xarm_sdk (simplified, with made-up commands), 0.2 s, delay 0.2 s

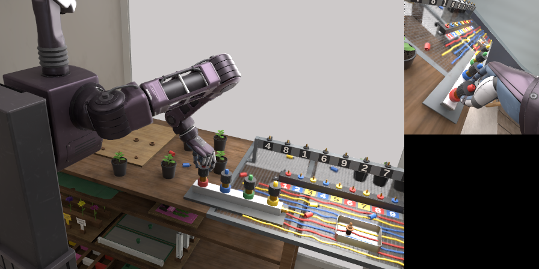R 425 -210 117, 0 0 -100, 19 -98 0, 22, tips 14 16 104, 12 64 105, 6 37 53, -9 36 47, -18 35 43. Base. Camera -481 -747 773, 76 46 -45, 54 -84 5
arm.set_servo_cartesian([425.1, -210.4, 116.6, 180.0, 0.0, 10.9])
arm.set_gripper_position(227)
arm.move_thumb(14.1, 16.3, 104.4)
arm.move_index(12.3, 63.5, 105.1)
arm.move_middle(5.6, 37.3, 52.6)
arm.move_ring(-8.6, 35.8, 46.8)
arm.move_little(-18.3, 35.3, 42.5)
base.move(0.0, 0.0, 0.0)

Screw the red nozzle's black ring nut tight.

arm.set_servo_cartesian([425.6, -210.9, 116.4, 180.1, 0.1, 33.1])
arm.set_gripper_position(299)
arm.move_thumb(13.4, 10.9, 104.4)
arm.move_index(12.7, 66.6, 105.0)
arm.move_middle(5.6, 37.3, 57.6)
arm.move_ring(-8.6, 32.8, 49.8)
arm.move_little(-17.3, 32.3, 45.5)
